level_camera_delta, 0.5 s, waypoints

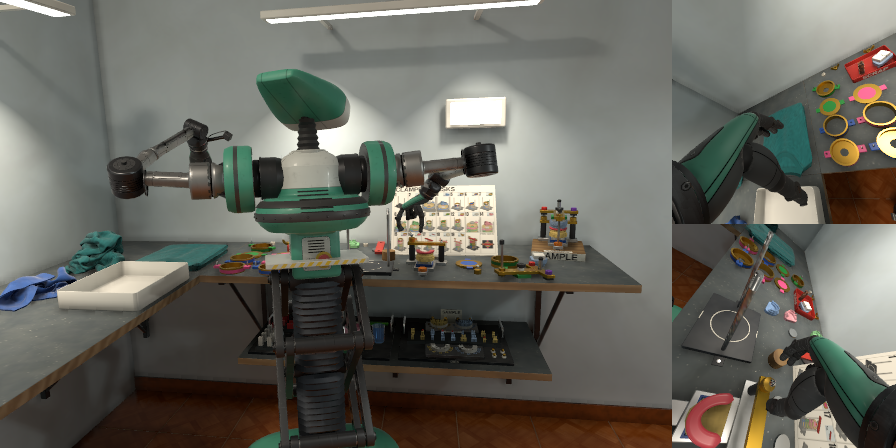R 269 385 1885, 0 100 0, -87 0 50, 63, tips 15 8 125, 24 86 126, 6 86 125, -10 41 61, -22 40 57. L -464 188 1810, -1 100 -1, 16 0 -99, 96, tips 15 12 123, 21 -106 124, 4 -106 125, -13 -107 122, -28 -104 102. Base. Camera 523, -1 19 98, 100 3 0

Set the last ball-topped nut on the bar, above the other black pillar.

R470487529500410500520t499490500i500510500m500510500r500499504l500500502 L500500501 B500500500
